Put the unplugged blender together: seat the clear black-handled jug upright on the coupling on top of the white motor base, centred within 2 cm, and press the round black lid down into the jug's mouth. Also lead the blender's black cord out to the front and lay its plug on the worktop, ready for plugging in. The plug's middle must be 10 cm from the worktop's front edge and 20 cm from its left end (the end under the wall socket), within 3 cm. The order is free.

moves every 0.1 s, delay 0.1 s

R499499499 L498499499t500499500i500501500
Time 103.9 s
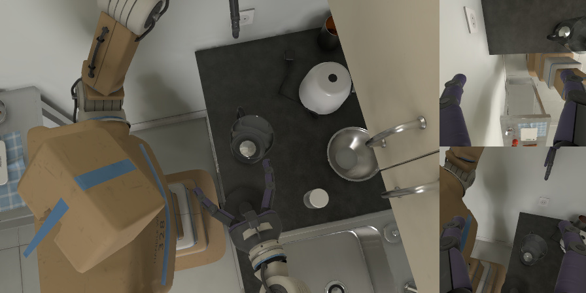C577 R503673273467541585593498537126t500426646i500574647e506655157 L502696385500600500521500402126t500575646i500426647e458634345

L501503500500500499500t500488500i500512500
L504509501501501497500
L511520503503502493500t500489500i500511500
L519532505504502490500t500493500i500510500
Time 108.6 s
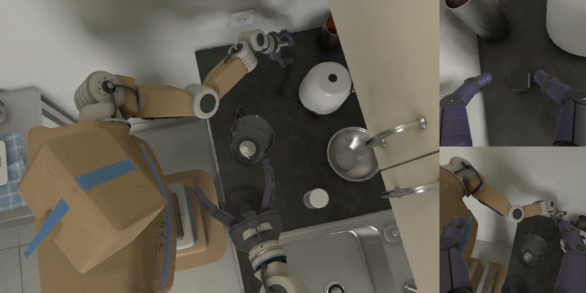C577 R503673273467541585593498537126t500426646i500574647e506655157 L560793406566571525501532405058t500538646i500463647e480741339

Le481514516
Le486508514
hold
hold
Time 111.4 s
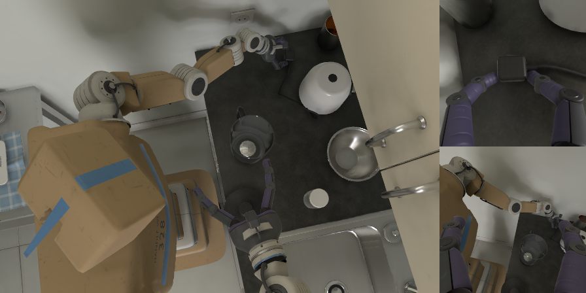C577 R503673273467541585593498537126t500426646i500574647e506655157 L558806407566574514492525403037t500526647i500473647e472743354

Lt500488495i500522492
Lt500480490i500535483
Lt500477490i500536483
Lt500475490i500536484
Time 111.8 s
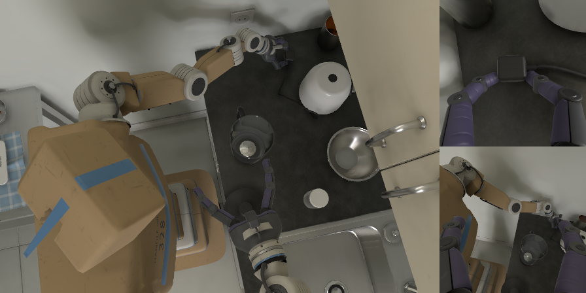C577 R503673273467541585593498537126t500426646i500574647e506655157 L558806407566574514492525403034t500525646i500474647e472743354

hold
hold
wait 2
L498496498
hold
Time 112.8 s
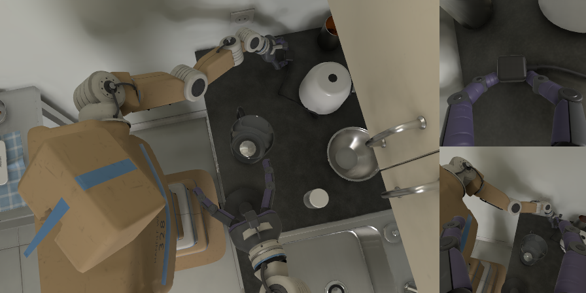C577 R503673273467541585593498537126t500426646i500574647e506655157 L558805407566574514492524403033t500525646i500475646e472743353

L487487498499497502500
L482484496498494503500
L473484491497490505500
L465485485495486507500
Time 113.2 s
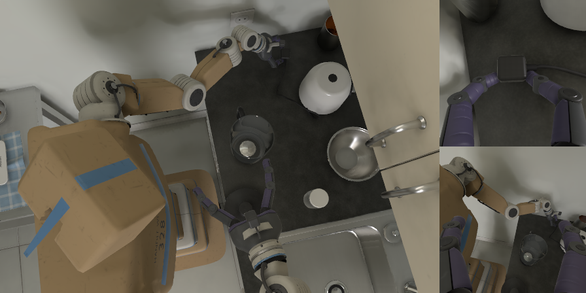C577 R503673273467541585593498537126t500426646i500574647e506655157 L551800407562577516498522403033t500525646i500475646e470748348

L461488479494483507500
L461491476494482505500
L461495474494482504500
L462497474495482503500
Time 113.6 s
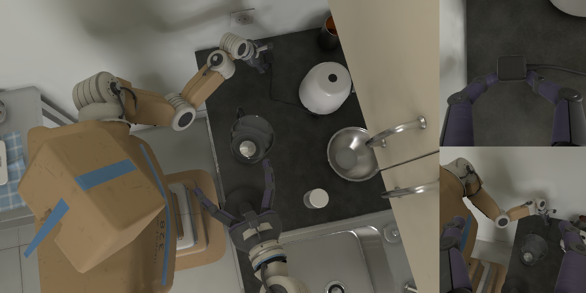C577 R503673273467541585593498537126t500426646i500574647e506655157 L535796398551583523519515403033t500525646i500475646e462757336

L461499473495482502500
L463500473495482501500
L462500472496482501500
L463500472496482501500
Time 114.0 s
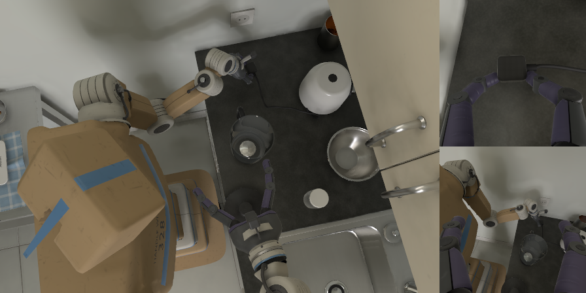C577 R503673273467541585593498537126t500426646i500574647e506656157 L519796387542586530544510411033t500525646i500475646e445765334

L463501472497482500500
L463502473497482499500e457481559
L464503476497484499500e469474556
L470502480497486499500
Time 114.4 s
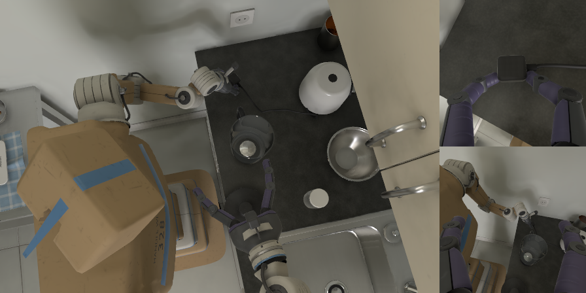C577 R503673273467541585593498537126t500426646i500574647e506656157 L504797376534586537566506425033t500525646i500475646e424762355

L477502486498489499500
L483501490499492499500
L487500494499494500500
L489500496499496500500
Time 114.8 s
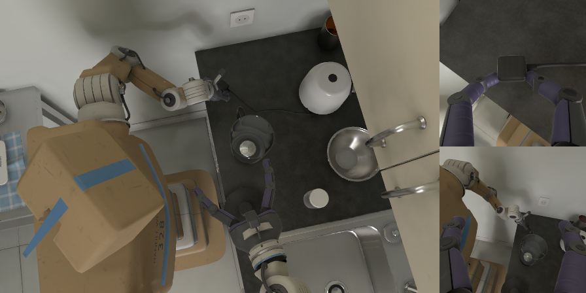C577 R503673273467541585593498537126t500426646i500574647e506656157 L495799371531586540576503435033t500525646i500475646e419751372

L493499498499498500500
hold
L499498499
hold
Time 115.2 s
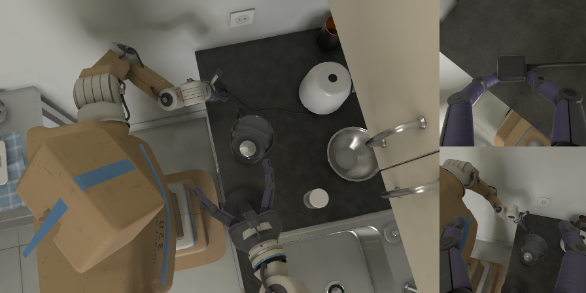C577 R503673273467541585593498537126t500426646i500574647e506656157 L493799371529587540578503437033t500525646i500475646e419749374

hold
L503499499501498499500
L508500498501496498500
L515502497502494498500
L519504496503493497500
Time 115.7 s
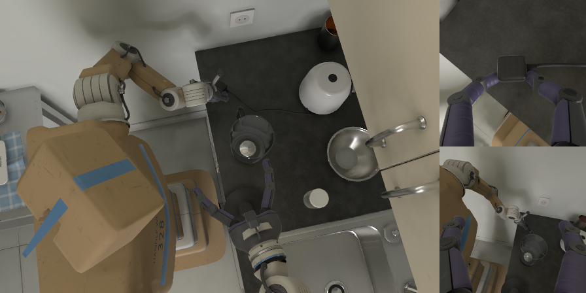C577 R503673273467541585593498537126t500426646i500574647e506655157 L495799371529586542580502440033t500525646i500475646e421749374

L518507497503494497500
L512509497502495497500
L506509497
L502507498
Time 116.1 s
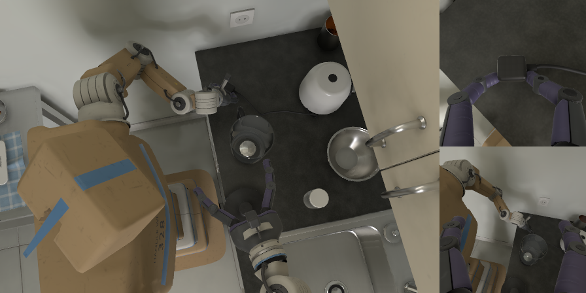C577 R503673273467541585593498537126t500426646i500574647e506655157 L502803370528583548585502448033t500525646i500475646e430749374

hold
L499500499
hold
hold
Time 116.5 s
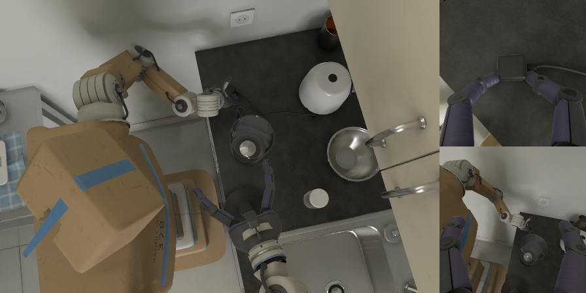C577 R503673273467541585593498537126t500426646i500574647e506655157 L503805370528583548585501448033t500525646i500475646e430750373

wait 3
L500499500
hold
L499499499
hold
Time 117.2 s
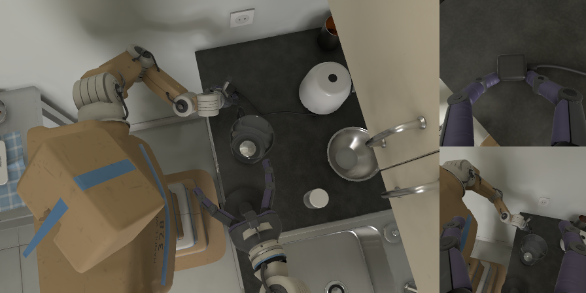C577 R503673273467541585593498537126t500426646i500574647e506656157 L503805370528583548585501448033t500525646i500475646e430751373

hold
Lt500487496i500519494
Lt500499500i500501500
Lt500502500i500498500
Lt500504500i500496500
Lt500510500i500490500
Lt500514499i500488500
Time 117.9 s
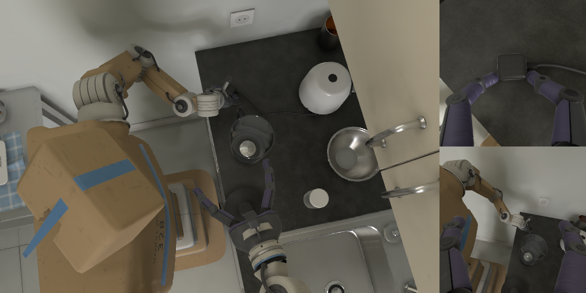C577 R503673273467541585593498537126t500426646i500574647e506655157 L503805370528583548585501448039t500528646i500472647e430750373

Lt500510499i500491500
Lt500504500i500496500
Lt500499500
hold
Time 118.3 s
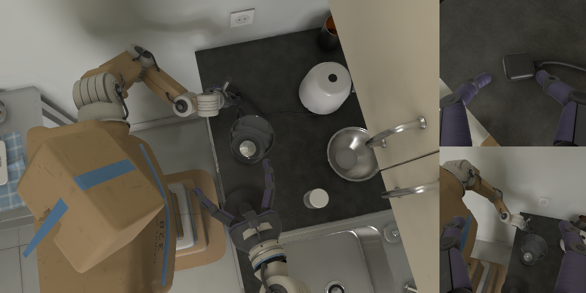C577 R503673273467541585593498537126t500426646i500574647e506655157 L503805370528583548585501448061t500540646i500462647e430750373

Lt500499500
hold
hold
R499497499 L499497499
R499492499e505500501 L499492499e503494499
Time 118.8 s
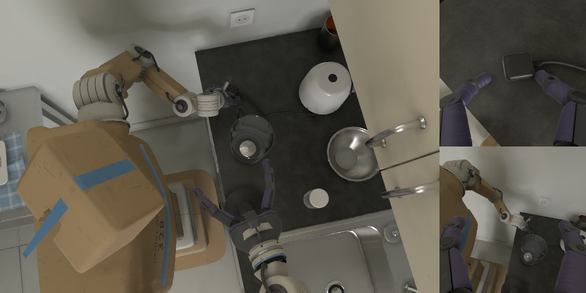C577 R503673273467541585593498537126t500426646i500574647e506655157 L503805370528583548585501448060t500539646i500462647e430750373

R498485499e508496501 L499485500e503487499
R499480499e508491502 L500479500e502481499
R499475499e506487503 L499474499e503478501
R498473499e505485503 L499473499e503477501
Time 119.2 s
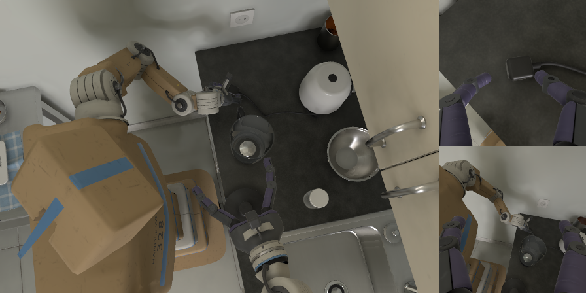C577 R503668273467541585593498537126t500426646i500574647e508654158 L503800370528583548585501448060t500539646i500462647e431745373

R498475499e505484503 L499476499500499500500e502479500
R499478499e504484502 L499477499e502480499
R499478499e504484502 L499478499e501480499
R499479499e504484502 L499478499e501480498
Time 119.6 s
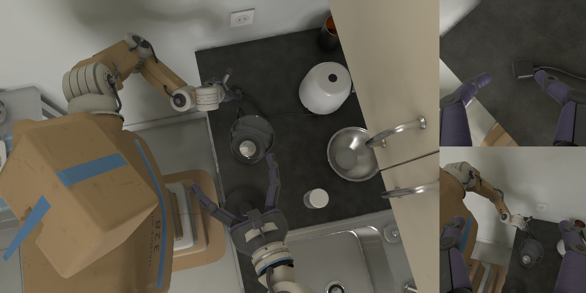C577 R503657273467541585593498537126t500426646i500574647e510647158 L503790370528583548586501449060t500539646i500462647e432735374

R498477499e504483502 L499477499e501479499
R498478499e504483502 L499477499e501480499
R498478499e504483503 L499477499e501480499
R499479499e504484503 L499479499e501480498
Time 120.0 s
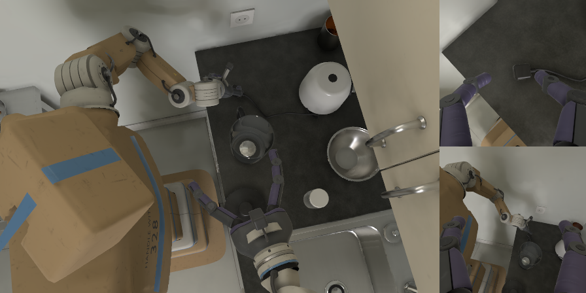C577 R503648273467541585593498537126t500426646i500574647e511640159 L503781370528583548586501449060t500539646i500462647e432726374

R499479499e505485503 L499479499e501480498
R499482499e505486502 L499482499e500482496
R498489499e505492502 L499488499e500488496
R498495499e504499502 Le501496497
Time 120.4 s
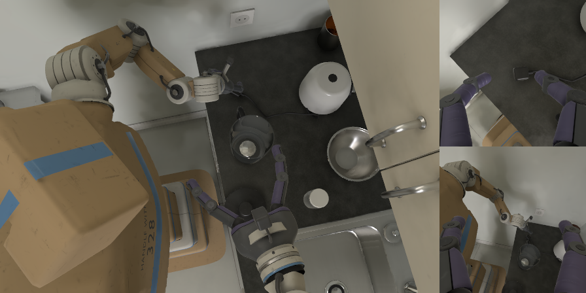C577 R503640273467541585593498537126t500426646i500574647e513633160 L503773370528583548586501449060t500539646i500462647e432718373

hold
hold
hold
hold
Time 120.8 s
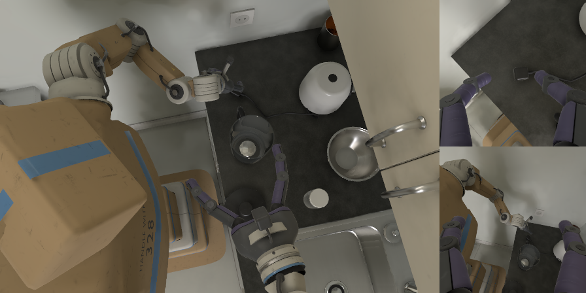C577 R503639273467541585593498537126t500426646i500574647e514633160 L503772370528583548586501449060t500539646i500462647e432716373

L499491498500503499500t500509500i500490500
L501484496501506499500t500521500i500478500
L506476490503512497500t500533500i500468500
L512471482504518494500t500527500i500472500
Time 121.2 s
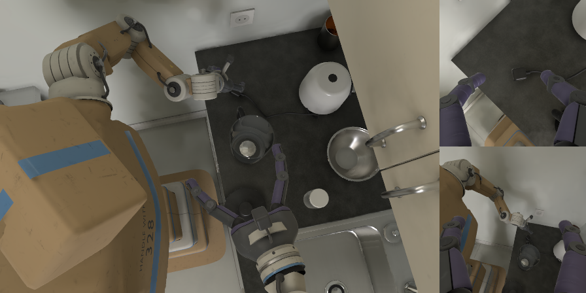C577 R503639273467541585593498537126t500426646i500574647e514633160 L504768369532582547583501444087t500553646i500449647e432715375

L517470474505524492500i500483499
L518474468505526490500
L517479466503526490500
L514484467502524491500e520472513
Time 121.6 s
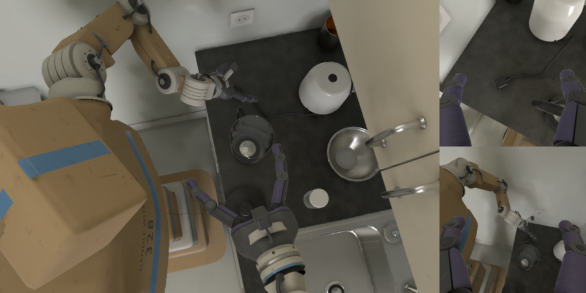C577 R503639273467541585593498537126t500426646i500574647e514633160 L512756358556573539559497419126t500574646i500426647e436704383

L511488465502525492500e526471511
L510488464502526492500e512484506
L508490461501529493500e496494504
L507491459502530493500e495491506
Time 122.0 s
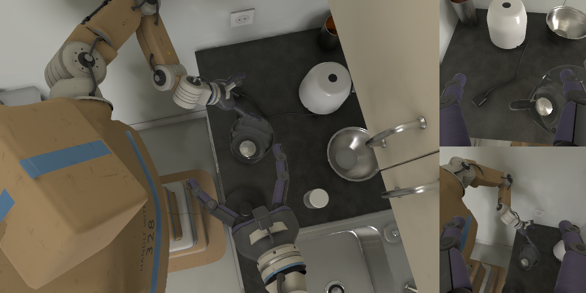C577 R504639273467541585593498537126t500426646i500574647e514633160 L519751344574565516525495403126t500574646i500426647e444694387

L505494459502531495500
L503498459503531496500
L500503462503530498500
L498508467503527500500
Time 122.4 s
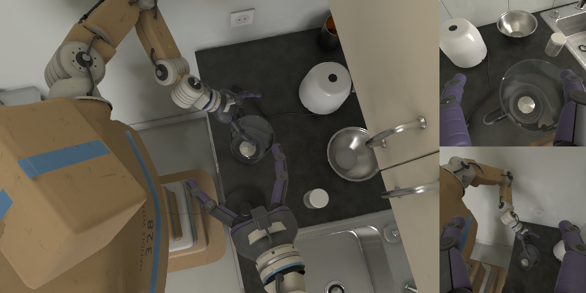C577 R503639273467541585593498537126t500426646i500574647e514633160 L522750326579560485482499402126t500574646i500426647e443691389

L498512475502521501500
L499514484500514502500
L499511493499508502500
L499505497
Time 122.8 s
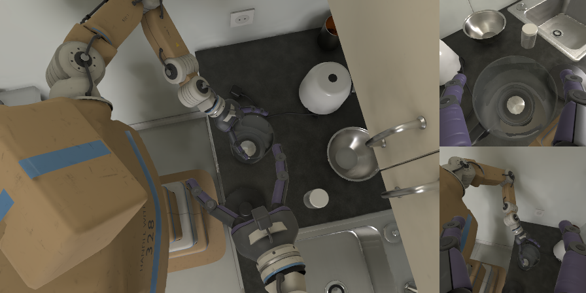C577 R503639273467541585593498537126t500426646i500574647e514633160 L522755317572561466457501410126t500574646i500426647e446690389

hold
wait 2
Lt500504498i500496498
Lt500513492i500487493
Lt500521485i500478487
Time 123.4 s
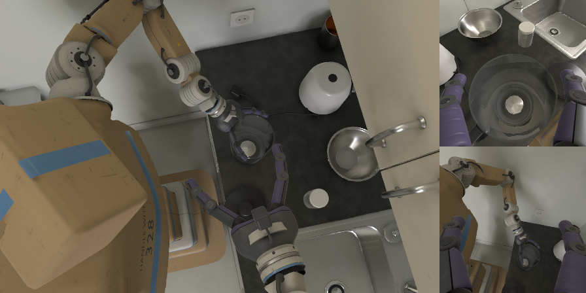C577 R503639273467541585593498537126t500426646i500574647e514633160 L522756317570562465455500411126t500575646i500425646e447690388

Lt500522483i500476484
Lt500516487i500482487
Lt500508493
hold
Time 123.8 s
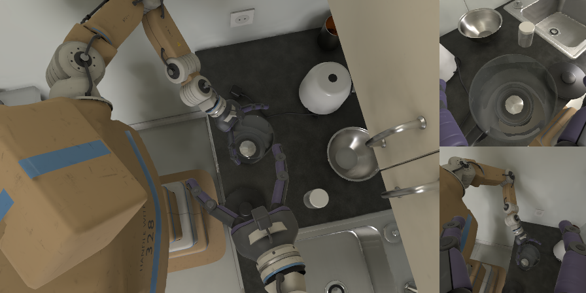C577 R503639273467541585593498537126t500426646i500574647e514633160 L522756317570562465455500411126t500599629i500402632e447690388

Li500499499
Lt500495504i500505503
L499501499i500503503
L499504499t500488508i500518512
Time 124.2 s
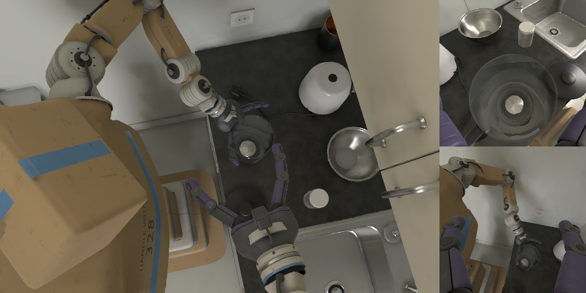C577 R503639273467541585593498537126t500426646i500574647e514633160 L522756317571561465455500411126t500599628i500400630e447690388

L498508499t500495505i500505503
L498511500t500496503i500508504
L498512500t500498502i500501499
L498513499t500497503i500502501e504506495
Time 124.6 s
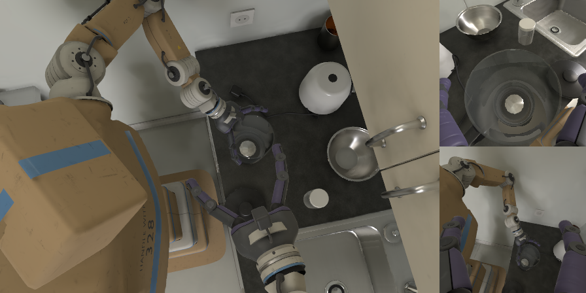C577 R503639273467541585593498537126t500426646i500574647e514633160 L522760317570562465455500411126t500592634i500410636e447692388

L499510499501499499500t500498502e504505496
L499506500
L498503500500500500500
hold
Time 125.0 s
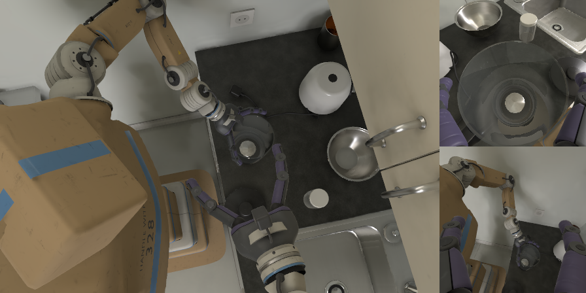C577 R503639273467541585593498537126t500426646i500574647e514633160 L521764317571561466456501410126t500590636i500411637e447694386

hold
L499498499
Lt500495504i500506504
Lt500488508i500513508
Lt500488508i500513508
Lt500488506i500512506
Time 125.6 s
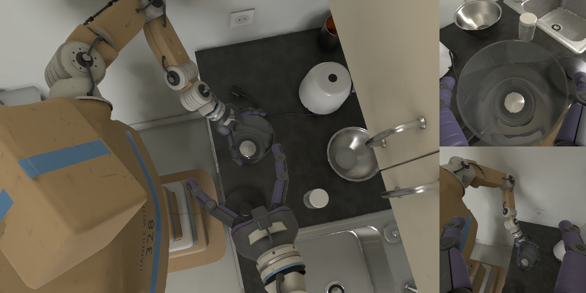C577 R503639273467541585593498537126t500426646i500574647e514633160 L521765317571561465456500410126t500585640i500416640e447695386

Lt500491503i500511503
Lt500495501i500508503
Lt500483505i500535508
Lt500464506i500562504
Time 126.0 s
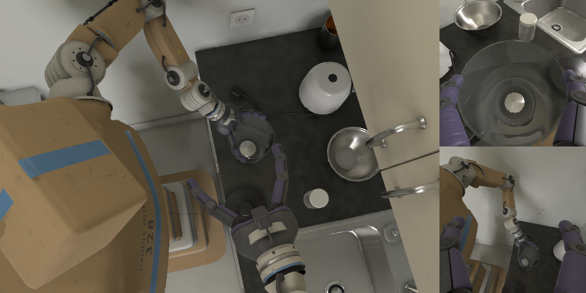C577 R503639273467541585593498537126t500426646i500574647e514633160 L521765317571561465456500410126t500576645i500423644e447694386

Lt500456506i500573499
Lt500454505i500577495
Lt500449504i500579494
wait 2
L501495500
L502490500501501499500
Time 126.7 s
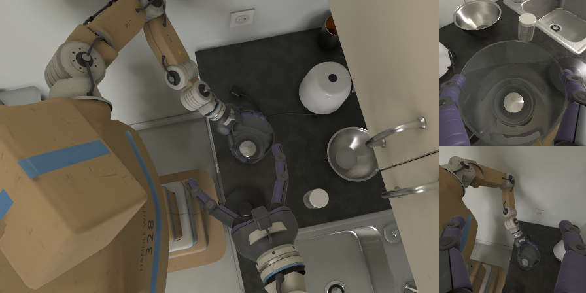C577 R503639273467541585593498537126t500426646i500574647e514633160 L521764317571561465456499410126t500573646i500425645e447694386

L505484501501502499500
L506478501501502499500
L510470504501502500500
L517463506500503500500
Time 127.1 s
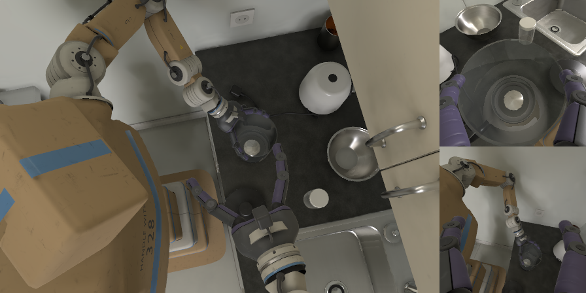C577 R503639273467541585593498537126t500426646i500574647e514633160 L523760318570562464454500411126t500573646i500425645e448691388

L524460510
L528461512e514474503
L531463515501498499500e514478501
L531467516501497500500e508498497
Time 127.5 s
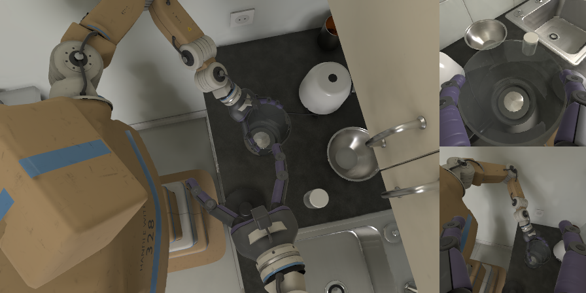C577 R503639273467541585593498537126t500426646i500574647e514633160 L533745322569561461451500413126t500573646i500425645e451681390

L532469518501496500500e504516493
L533470522501494500500e508519490
L535471524501493499500e514513489
L536473525501492499500e519506488
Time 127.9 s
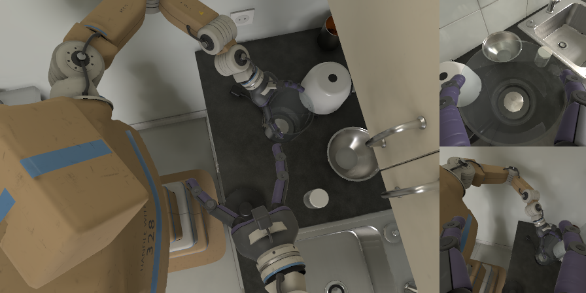C577 R503639273467541585593498537126t500426646i500574647e514633160 L547734330571562466457500410126t500573646i500425645e453684388

L537475527501490499500
L535477527500490499500
L534480529501489499500e523502485
L534481531501487499500e524508480
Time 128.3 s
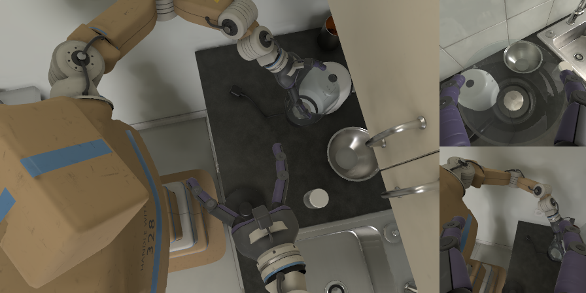C577 R503639273467541585593498537126t500426646i500574647e514633160 L563725342575562475468500405126t500573646i500425645e460685384

L532486533501486500500e524509478
L532488535501485499500e524506477
L530493535501484499500e524505476
L528496535501484499500e524501476
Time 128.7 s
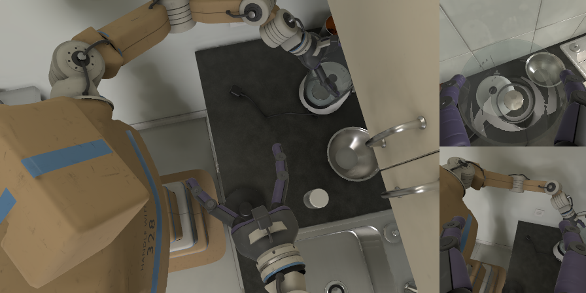C577 R503639273467541585593498537126t500426646i500574647e514633160 L578720356578562489486500401126t500573646i500425645e470688376

L523500528501486500500
L519501522501488500500
L513500514501492499500
L507499507502495499500
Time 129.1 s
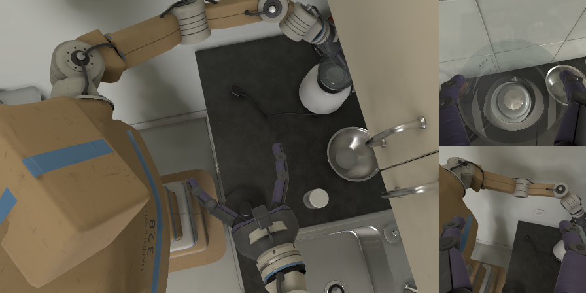C577 R503639273467541585593498537126t500426646i500574647e514633160 L589722369578562504506499400126t500573646i500425645e478687368

L502497503
hold
L498496499
hold
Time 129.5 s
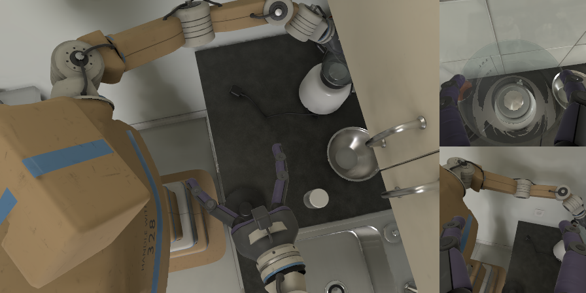C577 R503639273467541585593498537126t500426646i500574647e514633160 L592723372578561508510500400126t500573646i500425645e479686366

hold
L497496497
L496497496
L495500496
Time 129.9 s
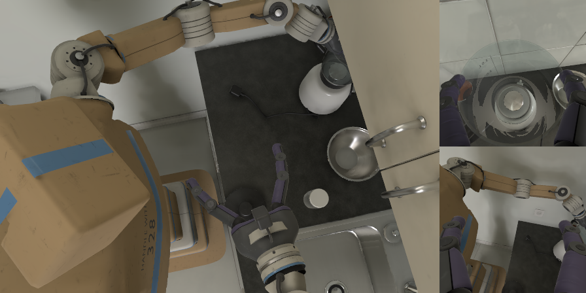C577 R503639273467541585593498537126t500426646i500574647e514633160 L592723372579561508510501400126t500573646i500425645e479686366

L495502496
L496503497500500500500i500580493
L496504497
L497503497
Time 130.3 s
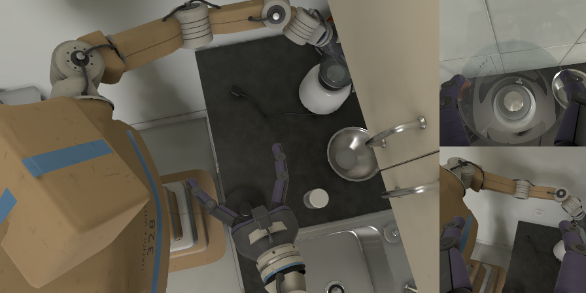C577 R503639273467541585593498537126t500426646i500574647e514633160 L591725371579561508510500401126t500573646i500425645e478688366

L497501498
L497499499
hold
hold
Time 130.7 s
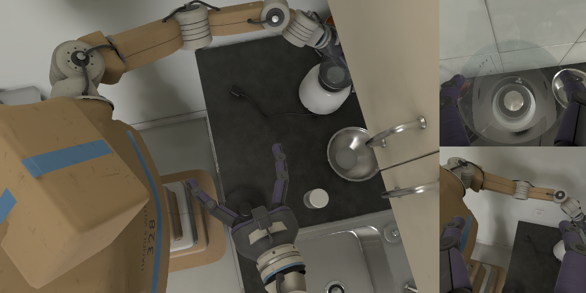C577 R503639273467541585593498537126t500426646i500574647e514633160 L591726371579561508510500400126t500573646i500425645e478689366

hold
L498497499
hold
hold
hold
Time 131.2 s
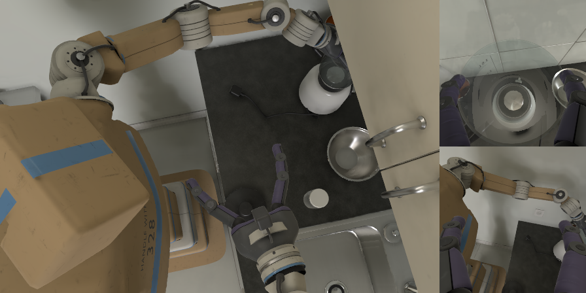C577 R503639273467541585593498537126t500426646i500574647e514633160 L591726371579561508510500400126t500573646i500425645e478689366

L497498499t500465506i500559503
Lt500490503i500517505
Lt500501500i500499500
L498498498500500500500t500503500i500497500
Lt500504499i500496499
Lt500515491i500487492
Lt500513491i500487491
